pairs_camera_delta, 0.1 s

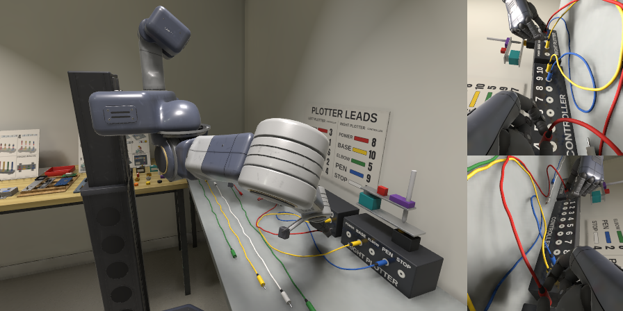R 281 230 724, 62 70 35, -18 -31 93, 2, tips 18 35 106, 19 57 108, 6 45 63, -10 43 56, -22 42 51. L 193 151 992, 71 61 35, -46 2 89, 1, tips 17 -35 106, 20 -57 108, 6 -45 63, -10 -43 56, -23 -42 50. Base. Camera 486, -1 -96 -27

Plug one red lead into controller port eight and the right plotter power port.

R: position x=+5 y=+2 z=-2 rotation rx=-2.1 ry=-2.6 rz=-0.7 grip=-2 thumb thumb_x=+1 thumb_y=+9 thumb_z=-5 index index_x=+2 index_y=-9 index_z=-5 middle middle_x=+0 middle_y=+0 middle_z=+0 ring ring_x=+0 ring_y=-1 ring_z=+0 little little_x=+1 little_y=+0 little_z=+0 | L: position x=+14 y=+12 z=-44 rotation rx=+0.3 ry=+5.1 rz=+4.1 grip=-1 thumb thumb_x=+1 thumb_y=-8 thumb_z=-5 index index_x=+0 index_y=+9 index_z=-5 middle middle_x=+0 middle_y=-1 middle_z=-1 ring ring_x=+0 ring_y=+0 ring_z=+0 little little_x=+1 little_y=+0 little_z=+0 | base forward=+0 left=+0 turn_left=+0.0
